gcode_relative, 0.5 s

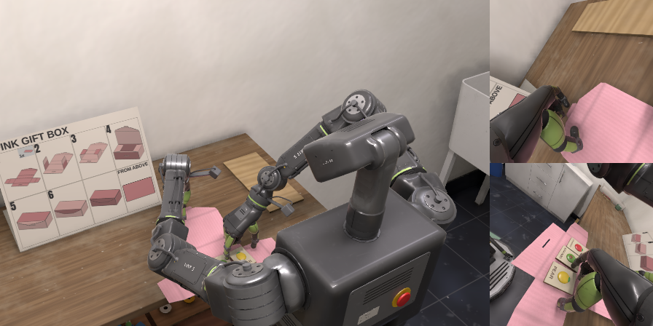R 422 -12 25, -3 -2 -100, 2 100 -2, 46, tips 15 5 125, 15 88 126, 6 44 74, -10 40 66, -22 39 60. L 619 59 32, -22 11 -97, -86 44 25, 26, tips 16 -18 106, 16 -75 108, 6 -44 74, -10 -41 65, -21 -40 59. Base. Camera -503 637 1166, 66 -46 -60, -54 -84 5

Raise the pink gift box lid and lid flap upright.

T1 G91 G1 X0.0 Y0.0 Z0.0 A0.0 B0.0 C0.0 S44.0
T2 G91 G1 X0.7 Y0.7 Z-8.5 A0.7 B1.6 C0.1 S25.7
